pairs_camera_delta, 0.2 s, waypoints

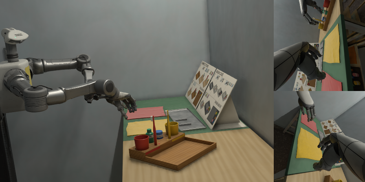R -46 120 1921, 40 88 25, 41 -41 82, 58, tips 13 14 134, 25 90 135, 6 88 135, -11 88 131. L -89 95 2207, 69 61 40, -58 13 81, 59, tips 12 -13 134, 25 -89 136, 6 -88 135, -11 -88 132. Base. Camera 1416, -10 -97 -20

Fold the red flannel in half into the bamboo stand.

R: position x=+14 y=-2 z=+57 rotation rx=+2.0 ry=+7.3 rz=+3.2 grip=-5 thumb thumb_x=+0 thumb_y=+5 thumb_z=+0 index index_x=+0 index_y=-4 index_z=+0 middle middle_x=+0 middle_y=-2 middle_z=+0 ring ring_x=+0 ring_y=+0 ring_z=+0 | L: position x=+21 y=-4 z=+44 rotation rx=-4.7 ry=-6.3 rz=+3.1 grip=-9 thumb thumb_x=+1 thumb_y=-5 thumb_z=+0 index index_x=+0 index_y=+2 index_z=-1 middle middle_x=+0 middle_y=+1 middle_z=-1 ring ring_x=+0 ring_y=+1 ring_z=+0 | base forward=+0 left=+0 turn_left=+0.0
